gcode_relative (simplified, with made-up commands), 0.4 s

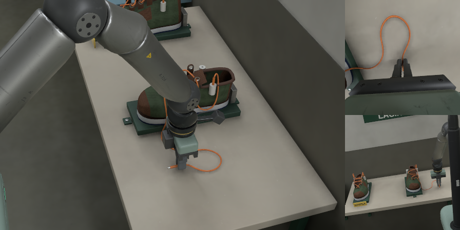R 560 139 24, 5 0 -100, -5 -100 0, 5. Camera 235 -607 932, 27 68 -68, 95 -32 5

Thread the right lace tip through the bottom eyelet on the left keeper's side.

G91 G1 X-4.3 Y33.0 Z61.1 A-0.9 B-3.2 C-26.7 S0.2
